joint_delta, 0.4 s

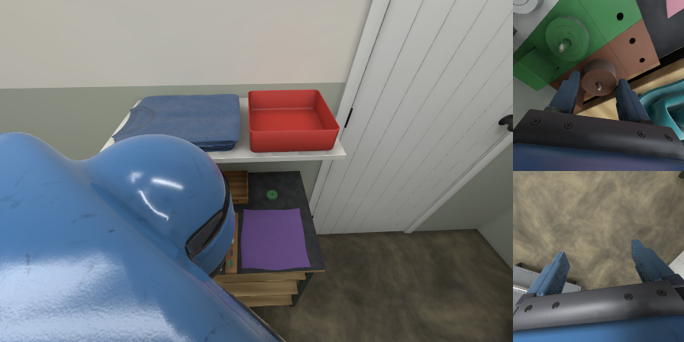R joints 22 19 84 0 -103 -22, 516 -396 -7, 0 0 -100, 0 100 0, 94. L joints 81 32 74 -3 -96 16, 160 788 58, -3 18 -98, -99 -13 0, 55. Torso joints 589. Head 52 46. Camera 80 63 776, 43 55 -72, 78 -62 0

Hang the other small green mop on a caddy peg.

R500500499500500500500 L491501541498457506500 E499500
